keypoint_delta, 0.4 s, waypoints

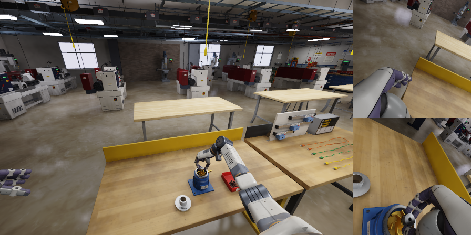R 159 626 649, 0 100 0, -93 0 35, 20, tips 15 28 124, 24 64 126, 6 63 126, -10 40 66, -21 39 60. L -440 330 285, 61 58 53, 72 -14 -68, 96, tips 15 12 123, 21 -106 124, 4 -106 125, -13 -107 122, -28 -104 102. Base. Camera 1643, 0 40 92, 100 0 0

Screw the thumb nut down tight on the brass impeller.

R500501500476500496524500503t502514496i499493497m500494496r500500495l501501496 L500500500 B500500500
